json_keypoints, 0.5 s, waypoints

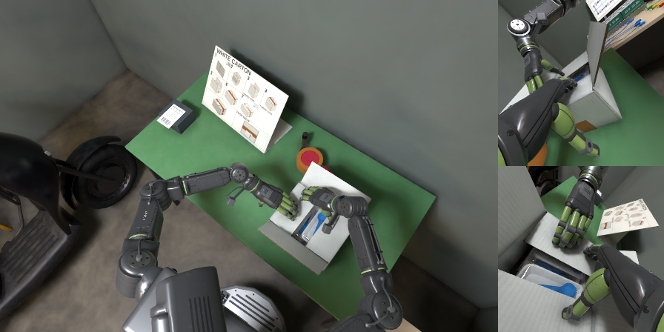R 552 -70 130, 1 0 -100, 20 98 0, 96, tips 17 -21 118, 21 115 119, 4 116 119, -13 116 116, -28 113 96. L 479 56 99, 2 -31 -95, -4 95 -31, 96, tips 15 25 115, 21 -120 116, 4 -121 117, -12 -120 114, -28 -115 95. Base. Camera 107 -160 1311, 35 30 -89, 55 -84 -7
{"right": {"points": [551.5, -70.2, 250.2, 540.9, -126.8, 130.0, 563.9, -13.1, 130.5], "thumb": [16.9, -21.2, 117.5], "index": [20.9, 115.1, 118.8], "middle": [4.4, 115.9, 119.5], "ring": [-12.7, 116.0, 116.1], "little": [-28.3, 113.0, 96.0]}, "left": {"points": [476.6, 93.7, 213.4, 476.2, 111.4, 81.3, 481.4, 1.3, 117.5], "thumb": [15.3, 25.1, 115.1], "index": [20.9, -119.7, 115.9], "middle": [3.8, -121.2, 116.5], "ring": [-12.4, -119.9, 113.6], "little": [-27.9, -114.7, 94.5]}, "base": [0.0, 0.0, 0.000]}

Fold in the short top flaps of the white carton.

{"right": {"points": [549.3, -84.2, 241.3, 538.1, -140.7, 121.1, 561.2, -27.0, 121.5], "thumb": [16.0, -29.0, 114.1], "index": [21.0, 123.1, 113.7], "middle": [3.4, 125.3, 113.1], "ring": [-12.7, 124.1, 110.9], "little": [-29.0, 119.8, 90.4]}, "left": {"points": [483.0, 122.1, 279.3, 481.5, 147.2, 148.4, 487.0, 35.3, 178.2], "thumb": [15.1, 9.6, 123.5], "index": [20.9, -96.9, 125.5], "middle": [4.0, -98.0, 125.2], "ring": [-12.3, -97.2, 121.2], "little": [-27.5, -93.4, 107.7]}, "base": [-0.1, 0.0, 0.000]}
